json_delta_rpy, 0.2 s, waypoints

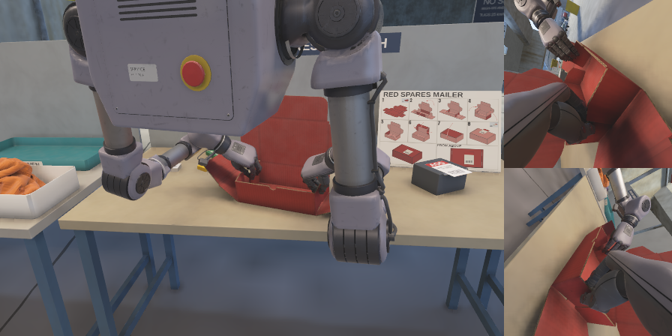R 431 -109 69, 49 -2 -87, 8 100 2, 0, tips 14 39 125, 21 50 126, 5 52 124, -11 52 122, -28 49 110. L 505 137 58, 55 -3 -83, 1 100 -3, 0, tips 14 -41 124, 21 -53 126, 5 -54 125, -10 -34 113, -29 -49 110. Base. Camera -513 -313 520, 85 37 -37, 38 -92 -4

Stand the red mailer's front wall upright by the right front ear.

{"right": {"position": {"x": 10.3, "y": -2.0, "z": -12.0}, "rotation": {"roll": -0.2, "pitch": -0.1, "yaw": -0.1}, "grip": 0.01, "thumb": {"thumb_x": 4.1, "thumb_y": 20.8, "thumb_z": -8.0}, "index": {"index_x": -0.9, "index_y": -12.3, "index_z": -4.8}, "middle": {"middle_x": 0.0, "middle_y": -3.4, "middle_z": -1.7}, "ring": {"ring_x": 0.0, "ring_y": -4.9, "ring_z": -2.1}, "little": {"little_x": 0.2, "little_y": 0.0, "little_z": 0.0}}, "left": {"position": {"x": -0.5, "y": 1.0, "z": -12.2}, "rotation": {"roll": 0.5, "pitch": 1.7, "yaw": 0.1}, "thumb": {"thumb_x": 3.7, "thumb_y": -22.1, "thumb_z": -9.8}, "index": {"index_x": -1.0, "index_y": 12.7, "index_z": -5.3}, "middle": {"middle_x": 0.0, "middle_y": 6.8, "middle_z": -2.9}, "ring": {"ring_x": -1.4, "ring_y": -13.3, "ring_z": 8.3}, "little": {"little_x": -0.3, "little_y": -0.2, "little_z": -0.1}}}
